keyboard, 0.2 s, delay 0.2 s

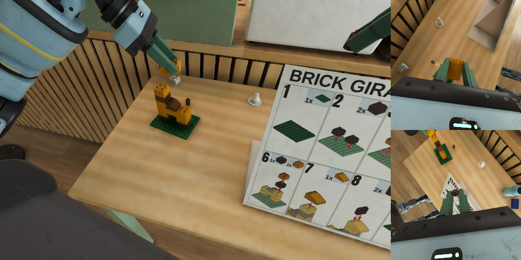R 219 110 252, -38 87 33, 66 0 75, 14. L -52 226 389, 63 78 0, -2 1 -100, 31. Base. Camera 436, 0 76 65, 100 0 0

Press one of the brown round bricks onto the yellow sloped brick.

R> x14 L> x31 B -11 35 -2.6
